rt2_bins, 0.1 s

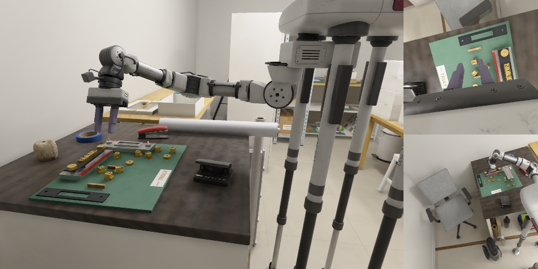R 799 265 178, 3 43 -90, 100 -6 1, 32. Base. Camera 436 917 404, 10 -94 -33, -99 -11 1

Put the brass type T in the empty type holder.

0 129 128 110 128 128 127 180 128 128 128
